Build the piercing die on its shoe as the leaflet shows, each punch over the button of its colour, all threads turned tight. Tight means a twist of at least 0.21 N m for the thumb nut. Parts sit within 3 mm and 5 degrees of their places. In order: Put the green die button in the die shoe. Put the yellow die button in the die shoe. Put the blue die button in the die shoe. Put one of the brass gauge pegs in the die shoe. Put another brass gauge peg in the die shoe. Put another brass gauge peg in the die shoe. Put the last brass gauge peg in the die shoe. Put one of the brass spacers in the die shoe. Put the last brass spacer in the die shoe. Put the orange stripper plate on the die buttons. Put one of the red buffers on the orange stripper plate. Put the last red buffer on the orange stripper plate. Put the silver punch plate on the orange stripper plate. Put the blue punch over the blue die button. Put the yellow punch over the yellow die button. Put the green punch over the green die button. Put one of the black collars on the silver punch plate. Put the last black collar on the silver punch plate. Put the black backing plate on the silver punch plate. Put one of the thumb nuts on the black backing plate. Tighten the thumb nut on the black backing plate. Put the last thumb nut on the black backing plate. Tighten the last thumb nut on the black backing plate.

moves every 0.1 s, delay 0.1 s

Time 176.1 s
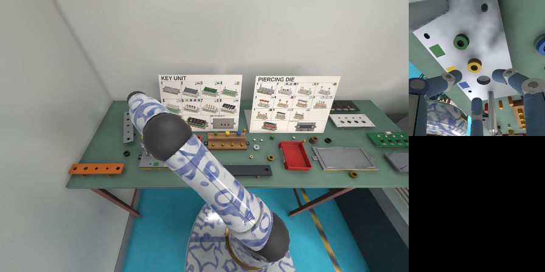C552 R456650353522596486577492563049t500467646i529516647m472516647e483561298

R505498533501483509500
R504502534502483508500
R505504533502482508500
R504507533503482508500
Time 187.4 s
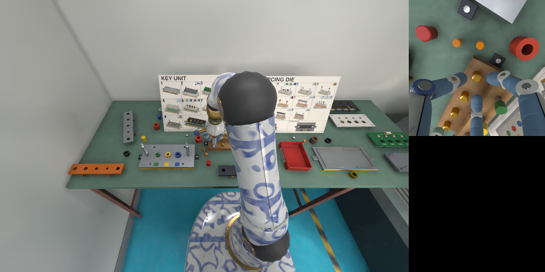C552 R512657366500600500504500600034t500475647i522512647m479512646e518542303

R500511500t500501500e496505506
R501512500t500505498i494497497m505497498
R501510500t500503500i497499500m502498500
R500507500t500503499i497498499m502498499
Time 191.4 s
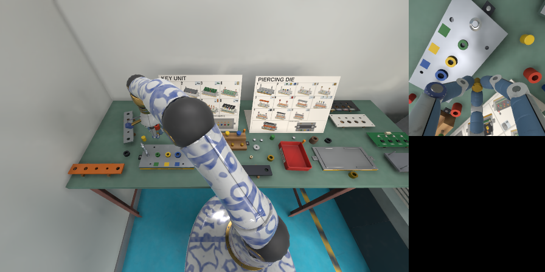C552 R444639363500600499486501599010t500487647i512508647m489506646e493553301

R479532499
R493534500
R500528500
R501519500
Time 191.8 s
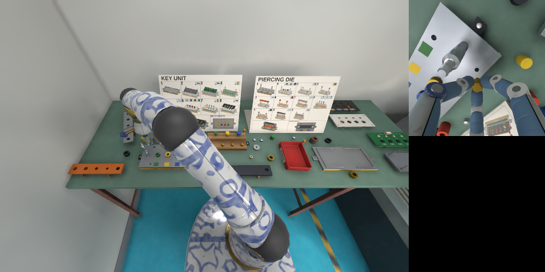C552 R436653362501600499484501599010t500487647i512508647m489506646e486562304

R501509500
hold
hold
hold
hold
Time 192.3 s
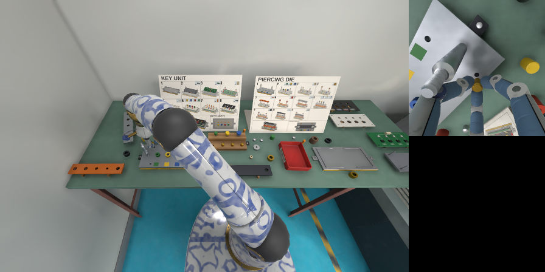C552 R436656362500600500484500599010t500487647i512508647m489506646e485564305

R500500500500500501500
R500502499499500502500
R500504499498500503500
R500505499
R500506499
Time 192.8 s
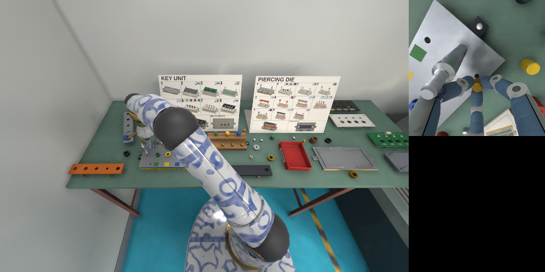C552 R436657362498600498484501599010t500487647i512508647m489506646e486563306

R500506499
R500506500
R500506500
R500505500
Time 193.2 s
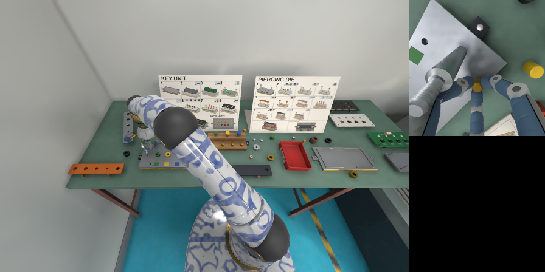C552 R436660362497600498484502599010t500487647i512508647m489506646e486564306

R500505500
hold
R500501500t500513494i487488491m512492493
R500500500
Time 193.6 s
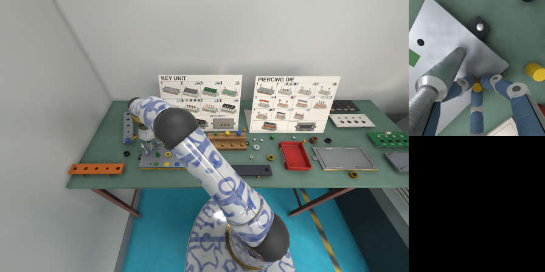C552 R436661362497600498484502599010t500487647i512508647m489506646e485565307

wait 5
Rt500507497i493493496m507496497
Rt500501500i499499500m501500500
Rt500499500i501500500m499500500
Rt500498500i501501500m499500500
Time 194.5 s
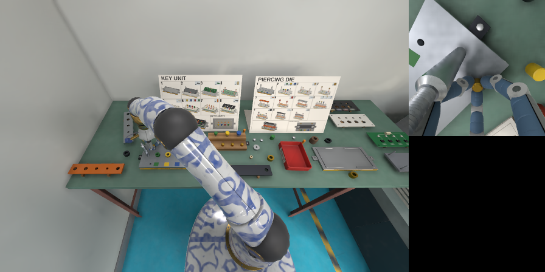C552 R436661362497600498484502599012t500487648i512508647m488507647e485565307

Rt500498499i502501499m498501499
Rt500497499i502501499m498501499
Rt500491500i507503500m493504500
Rt500490500i508504500m492505501
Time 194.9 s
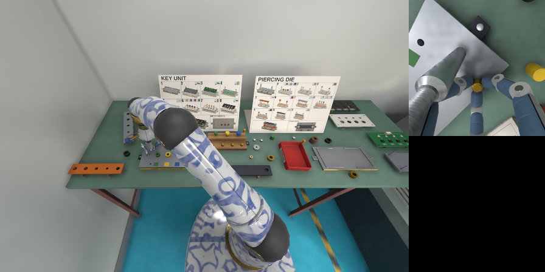C552 R436662362497600498484502599016t500484647i514509647m487508646e485565306

Ri506503500
Ri503501500
Rt500500499m497502500
Rt500501500m497502500
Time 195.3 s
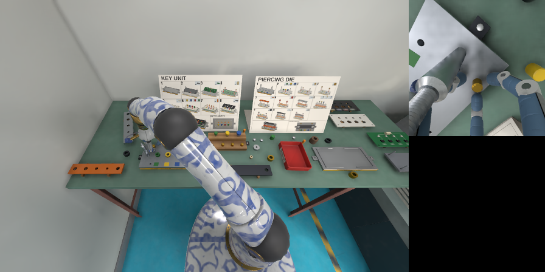C552 R436661362497600498484502599033t500475647i521512647m480512646e485565306

R500497500
R500489500
R500479500m500500501
R501468500m501499500
R502460500
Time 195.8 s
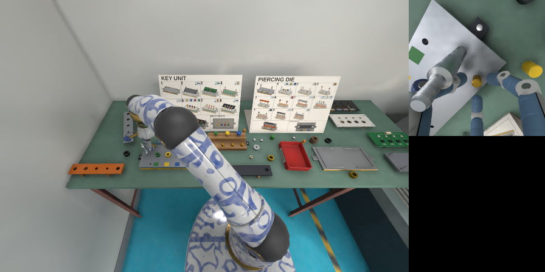C552 R436657362497600498484501599034t500475647i521512647m478513647e486563306

R504453500
R514457501500501500500
R531469501500502500500
R546483502499502499500
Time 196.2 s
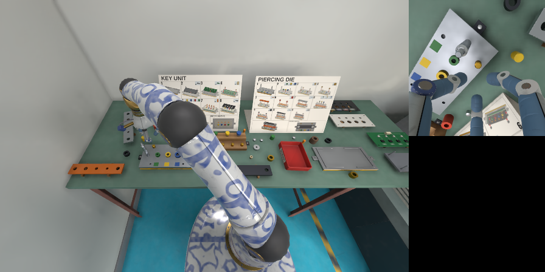C552 R438640362497600498484501599033t500475647i521512647m478512646e491556303

R552493502499502499500
R554497502500502499500
R554498502500503499500
R553499502500503499500
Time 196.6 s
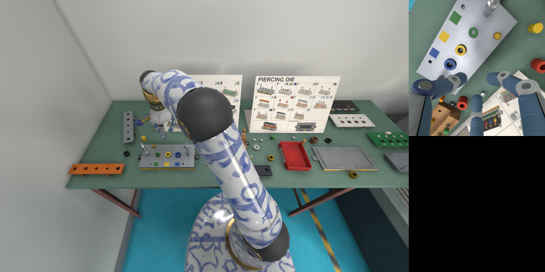C552 R459635363497600498487501599033t500475647i521512647m478512646e502547299

R553500502500502499500
R553501502500502499500
R553504502500502499500
R552507502500502499500
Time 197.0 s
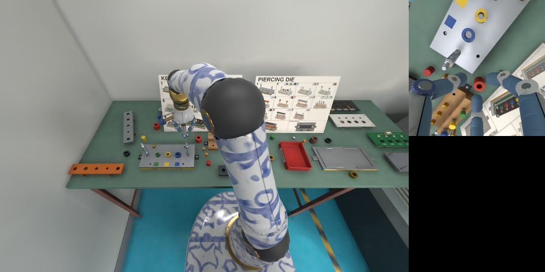C552 R481635364497600499491501600033t500475647i521512647m478512646e513540296

R552509503500502499500
R552509502500502499500
R551510502500503498500
R550513502e509499503
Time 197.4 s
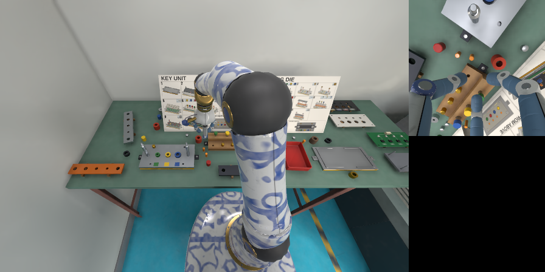C552 R503639365498600499494500600033t500475647i521512647m478512646e520538295

R549518502500502499500e507502507
R539524502500502499500
R523530501
R509530500
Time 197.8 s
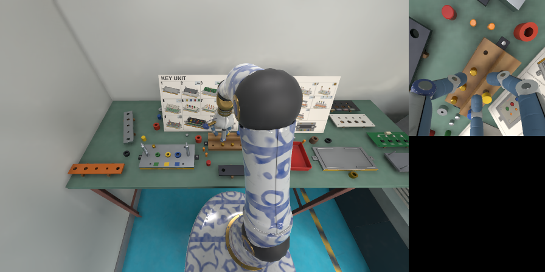C552 R522646366499600500497500600033t500475647i521512647m478512646e524538298

R502524500
R501515500
hold
R499501500
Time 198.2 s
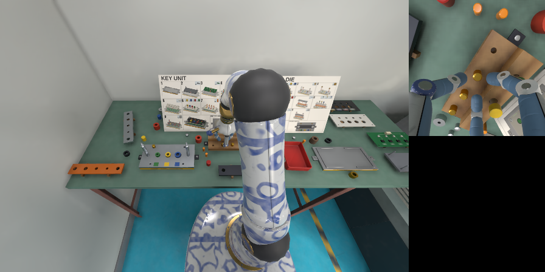C552 R525656366500600499497501600033t500475647i521512647m478512646e523541303

hold
hold
R500504500
R500509500t500503500i497499500m502499500
R500512500t500502499i498499499
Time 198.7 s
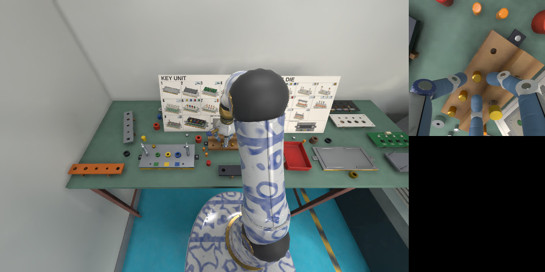C552 R525657366500600500497500600033t500475647i521512647m478512646e523542304

R500512500t500506498i493496497m507496498
R500509500t500501500i500499500m501500500
R500506500t500503499i496498499m504498498
R500503500t500500501i501501502m499500501
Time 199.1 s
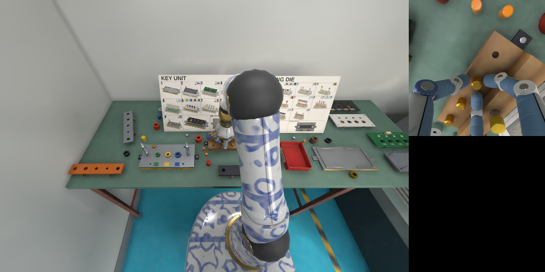C552 R525662366500600500497500600024t500480646i517510645m483510646e522544306

Rt500502499i498499499m503498499
Rt500499501i501501501m499500501
Rt500503501i497498501m502499501
Rm502499501
Rt500505500i496498500m503498500
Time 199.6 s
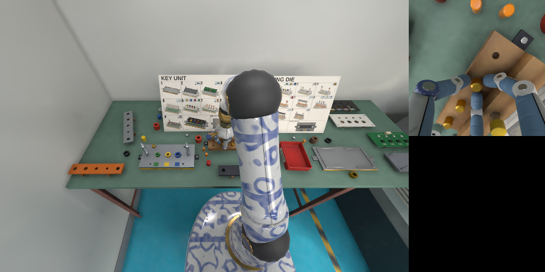C552 R525663366500600500497500600022t500481646i516510646m483509646e522544307

Rt500506500i495497500m504498500
Rt500505500i495497500m504498500
Rt500500499i500499500m504498500
Rt500502499i498498499m501500500
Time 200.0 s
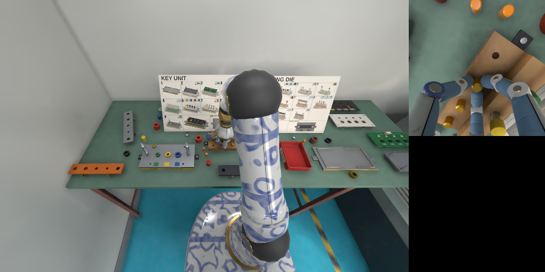C552 R524662366500600500497500600013t500486648i513508647m487507647e522544307

Rt500507497i493495496m505497497
Rt500512495i487493493m510494494
Rt500513494i484491491m513492492
hold
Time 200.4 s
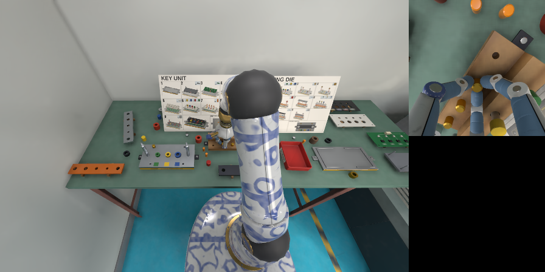C552 R524662366500600500497500600011t500487647i512507647m489507646e522544307

hold
R500496500i486490492
R500491500
R500482500
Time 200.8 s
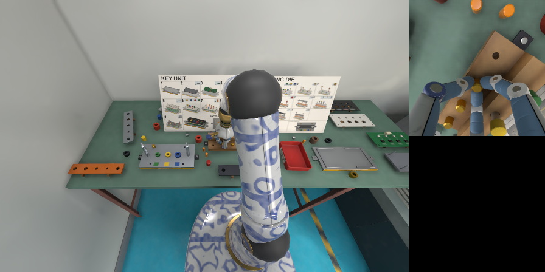C552 R525662366500600500497500600011t500487647i511508647m489506646e522544306

R500473500
R495463500500501500500
R487457499500502500500
R472464498500504500500
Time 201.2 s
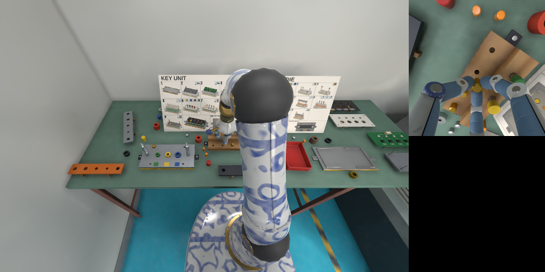C552 R524651366500600500498500600011t500487647i511507647m489506646e523540300

R458474497500505500500
R449484496500505500500
R447488496500506500500
R448490496500506500500
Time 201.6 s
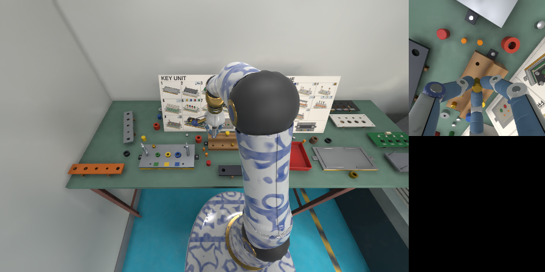C552 R508639364500600500504500600011t500487647i511507647m489506646e521537294

R448491496500505500500
R447493496500505501500
R449499497500505501500
R462518498500505501500e476512507
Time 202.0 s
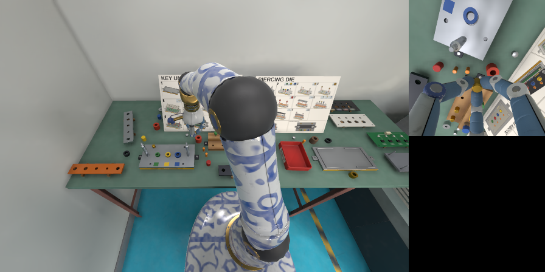C552 R486636363500600500512500599011t500487647i511507647m489506646e513539294

R478537499500505500500
R490543499
R498538499
R501528499
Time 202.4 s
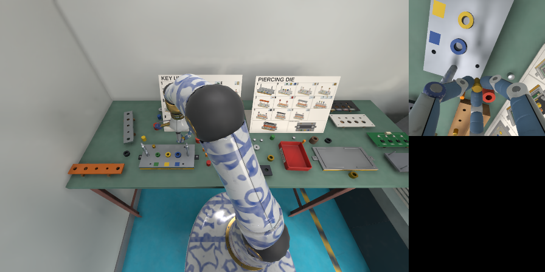C552 R475648362501600500519500598011t500487647i511507647m489506646e504545298

R501519500i487489491m513493492
R501510500
hold
hold
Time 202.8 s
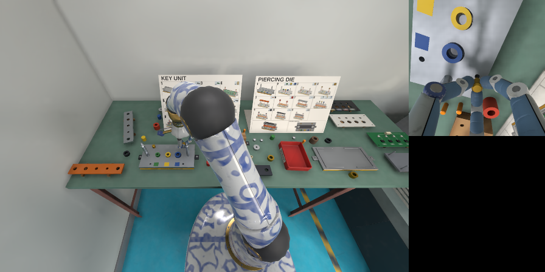C552 R475657362500600500519500598010t500487647i512507647m489506646e502548301

hold
hold
R500500500500500501500
R500501500500500502500
R500502501500500502500
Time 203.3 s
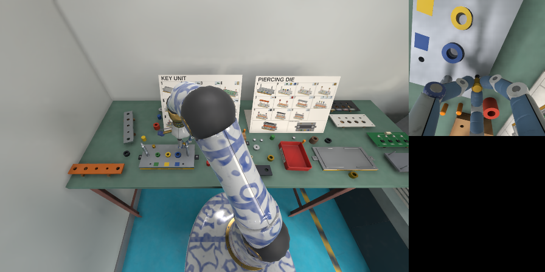C552 R475657362500600500519500598010t500487647i512507647m489506646e502548301

R500503501
R500505500500500501500
R500506499
R501506499
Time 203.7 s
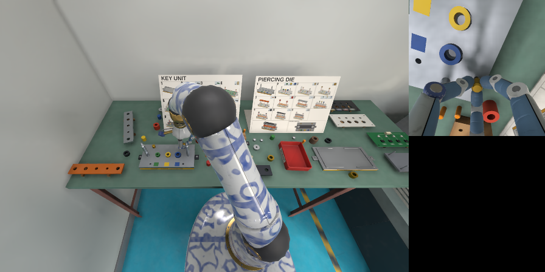C552 R475659362498600500519501598010t500487647i512507647m489506646e503548302

R500506500
R500505500
R500505500
hold
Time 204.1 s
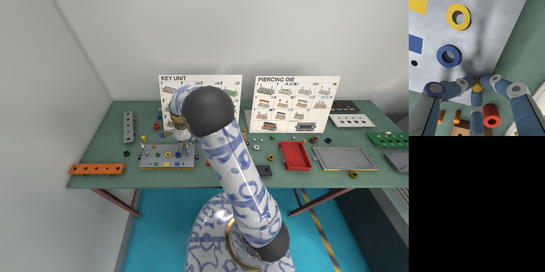C552 R475661362498600500519501598010t500487647i512507647m489506646e502549303

R500502500
R500500500
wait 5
Rt500507497i492493495m507496496
Rt500501499i498499499m501499499
Rt500499500i501500500m499500500
Rt500499500i501501500m499501500
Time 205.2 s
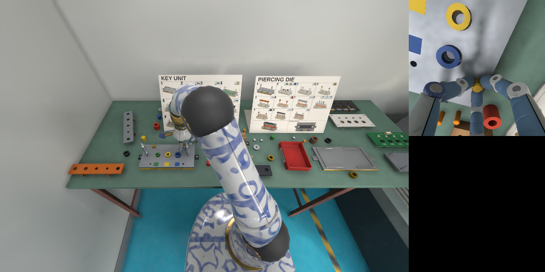C552 R475661362498600500519501598012t500486647i512507647m488507646e502549303

Rt500498500i502501500m499501500
Rt500497500i502501500m498501500
Rt500492500i507503500m494504500
Rt500489499i510505499m492504500
Rt500489499i508504499m494503500
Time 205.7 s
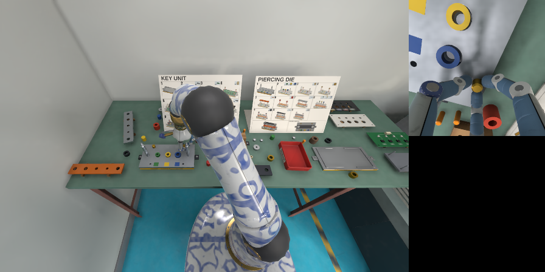C552 R475662362498600500519501598020t500482647i515509647m485509646e502549303

Rt500496500i503502500
R500497500t500501501m498501501
R500490500i499499501
R501480500t500502500
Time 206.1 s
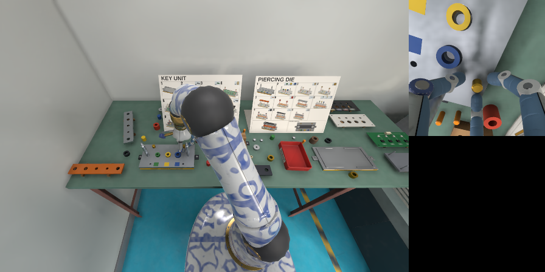C552 R475661362498600500519501598035t500473647i522513646m479512646e502549303

R501469500
R500460500
R501453500500499499500
R507452501i501500500
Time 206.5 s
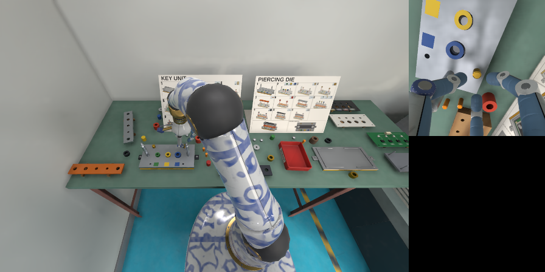C552 R475650362497600500519500598033t500475647i521512647m479512647e506545299

R520460502500498500500
R534473502499497500500
R545491502499497499500
R550504503500497499500
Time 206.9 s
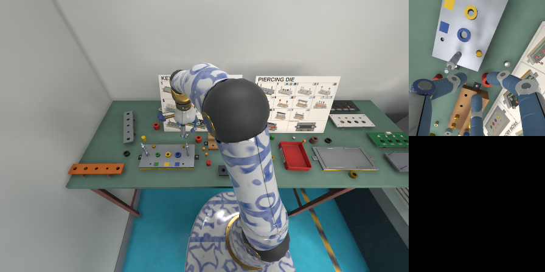C552 R483633363497600500515500599034t500475647i522512647m479512647e513539293

R553510503500497499500
R553510503500497499500
R552511503
R551511503500497499500
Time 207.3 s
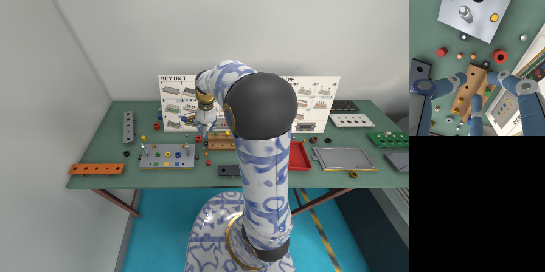C552 R504636364498600500511500599034t500475647i522512647m479512647e521537293

R552511503500497499500
R551513502500497499500
R549518502500497499500
R541524502
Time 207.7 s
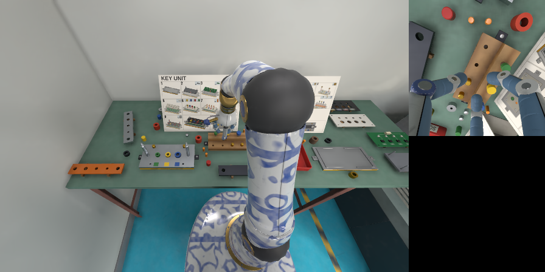C552 R525641365499600500507500600034t500475647i522512647m479512647e526537295

R524529502500499499500
R509530501500499499500e495510518
R501525500
R500516500
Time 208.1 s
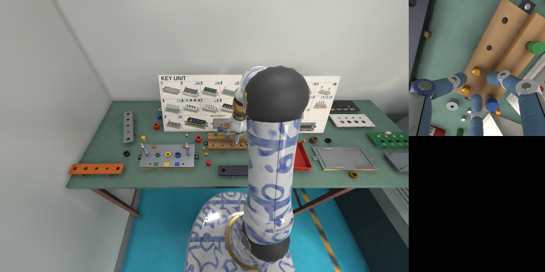C552 R537652366500600500505500600034t500475647i522512647m479512647e528540302

R500507499
hold
hold
hold
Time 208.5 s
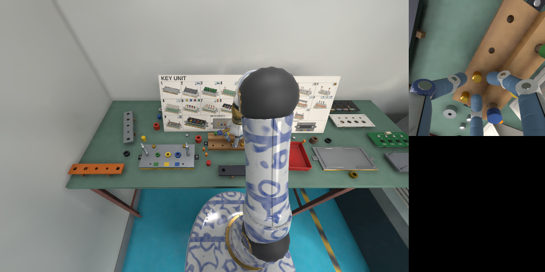C552 R537657365500600500505500600034t500475647i522512647m479512647e527541304

R501504501
R501509501t500503500i496499500m503498500
R500512500t500503499i496498498m504498498
R499512499t500506498i491495497m509495497
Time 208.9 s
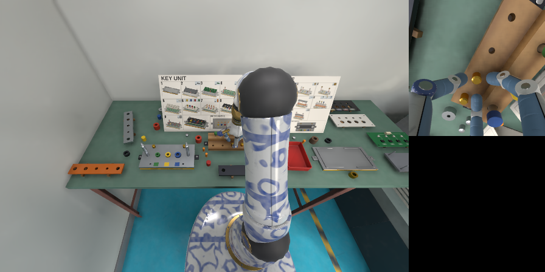C552 R537659366500600500505500600030t500477647i520512647m480511647e527542305

R500509500t500501500i498499500m502499500
R500506500t500503499i495497498m504498498
R500503500t500499501i502501501m498502501
hold
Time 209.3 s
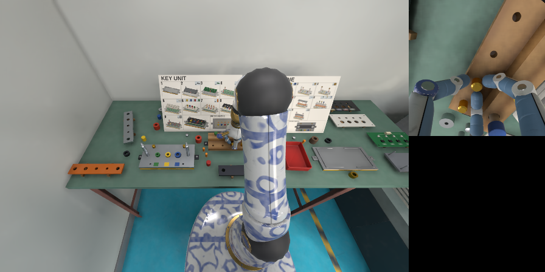C552 R537663366500600500505500600020t500480645i515508645m485508645e526543308

Rt500499501
Rt500504500i498499501m502498501
hold
Rt500505500i496498500m504498500
Rt500504500i496498500m504498500
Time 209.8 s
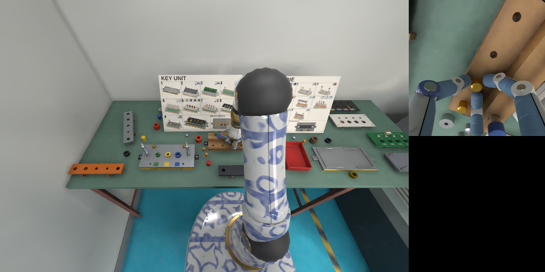C552 R537663366500600500505500600020t500482646i516509647m485509647e526544308

Rt500504500i496498500m504498500
Rt500500501i498499500m504497500
Rt500502499i497498498m503498498
Rt500506497i492495496m507496496
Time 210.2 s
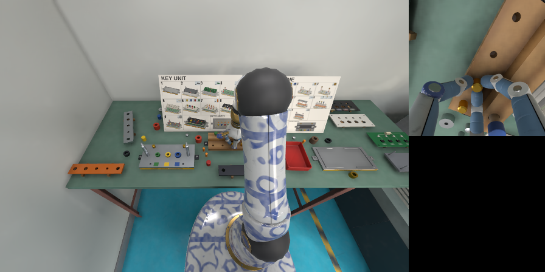C552 R537662366500600500505500600014t500485647i513508647m488507647e526543308

Rt500511495i487493493m512494493
Rt500511494i487492492m513493492
hold
Rt500510495
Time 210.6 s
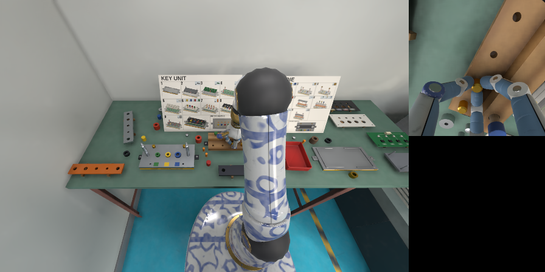C552 R537663366500600500505500600011t500487646i512507646m489507646e526544308

hold
hold
R500496500
R500490500
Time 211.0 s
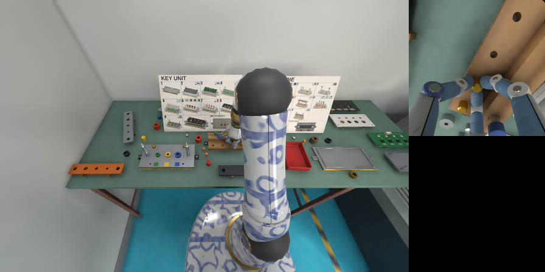C552 R537663366500600500505500600011t500487646i512507646m489506646e526544308

R500481500
R500473500
R495463499
R488456497
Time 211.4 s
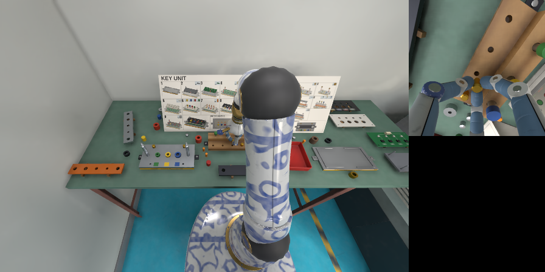C552 R537654366500600500505500600011t500487646i512507646m489506646e527541304

R474462493
R461472489
R452481487
R451485487
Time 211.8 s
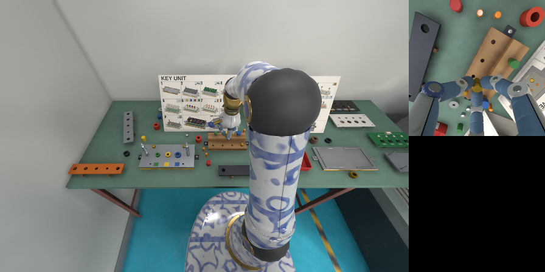C552 R525639362500600500505500600011t500487646i512507646m489506646e527536293

R449486486
R450487487
R450487487
R450488487
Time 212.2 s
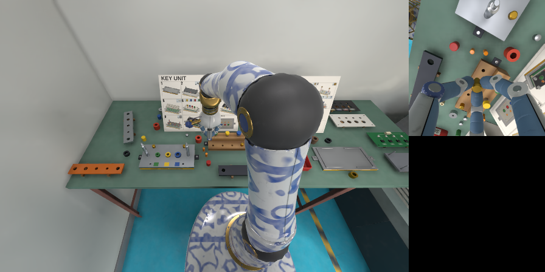C552 R503634357500600500505500600011t500487646i512507646m489506646e524534287

R449489486
R450491486
R449496486
R449501487
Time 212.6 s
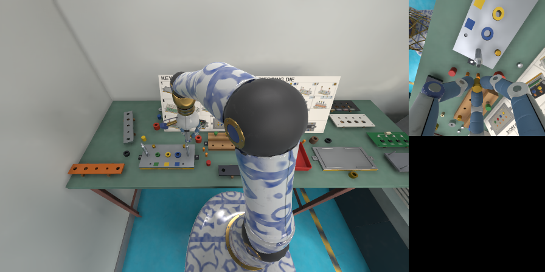C552 R482629351500600500505500600011t500487646i512507646m489506646e519535285

R449506487i488491493m512493493e475508502
R449509486
R449510486
R449511487
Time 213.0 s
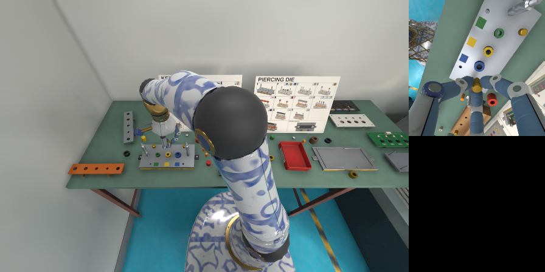C552 R461632345501600499505500600011t500486646i512507646m489506646e509538287

R450511487
R452513487
R463523490501500501500
R476534493
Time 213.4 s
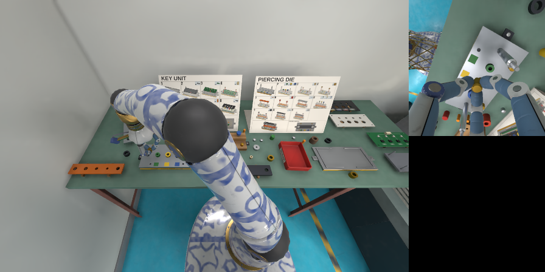C552 R440638340500600499505501600011t500486646i512507646m489506646e497545289

R490538497
R498536499
R501528500
R501520500
